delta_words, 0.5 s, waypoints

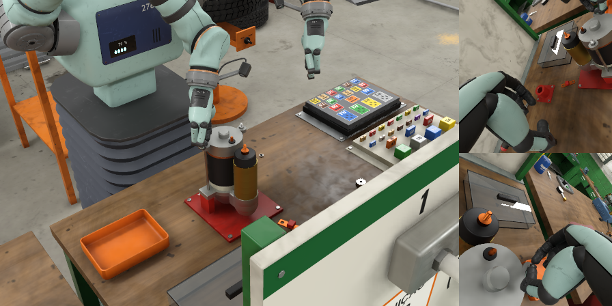R -70 615 850, 0 100 0, -23 0 -97, 1, tips 14 29 90, 15 47 91, 5 37 61. L 151 543 995, 0 100 0, 3 0 100, 15, tips 14 -20 91, 14 -59 92, 6 -37 62. Base. Camera 795, -2 60 80, 100 3 0

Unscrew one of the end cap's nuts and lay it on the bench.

R right 2 ccw 60 close 1t501506498i501493497m500500496 L left 1 near 1 open 1t500501500i500500500m500500499 B500500500
